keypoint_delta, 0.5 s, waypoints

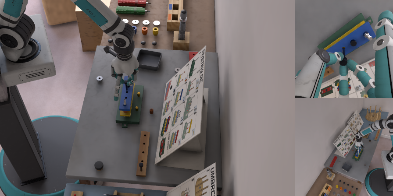R -90 1187 1023, 0 100 0, 100 0 -9, 10, tips 0 -15 146, 95 -31 143, 7 10 146, -8 10 147, -91 -29 145. Base. Camera 1346, 0 79 62, 100 0 0

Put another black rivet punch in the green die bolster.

R500506498511500499490500501t500512493i504499496m494492494r506492494l500500500 B500500500
